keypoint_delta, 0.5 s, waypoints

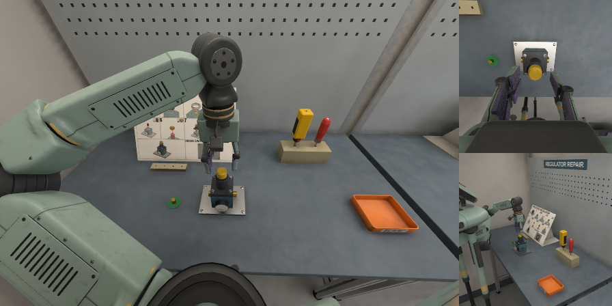R -21 304 292, 0 100 0, 100 0 -2, 56. Base. Camera 484, 0 67 74, 100 0 0

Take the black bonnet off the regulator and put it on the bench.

R500554501499500499499500498 B500500500
